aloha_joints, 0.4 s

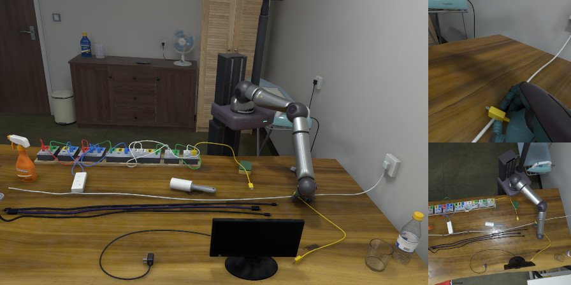R joints -9 90 -33 50 -116 -93 64, 519 46 751, -52 -4 -85, -9 100 0, 10, tips 17 29 106, 18 65 108, 7 43 74, -10 40 66, -22 39 60. Torso joints 735. Base. Camera 1424 -1006 1647, -77 47 -43, 49 87 7
[-0.152, 1.577, -0.571, 0.879, -2.023, -1.629, 1.125, 0.10, 0.017, 0.029, 0.106, 0.018, 0.065, 0.108, 0.007, 0.043, 0.074, -0.010, 0.040, 0.066, -0.022, 0.039, 0.060, 0.735, 0.000, 0.000, 0.000]

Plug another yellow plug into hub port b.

[-0.153, 1.576, -0.571, 0.880, -2.024, -1.629, 1.124, 0.02, 0.017, 0.034, 0.106, 0.019, 0.058, 0.108, 0.006, 0.043, 0.074, -0.010, 0.040, 0.066, -0.021, 0.039, 0.060, 0.735, 0.000, 0.000, 0.000]
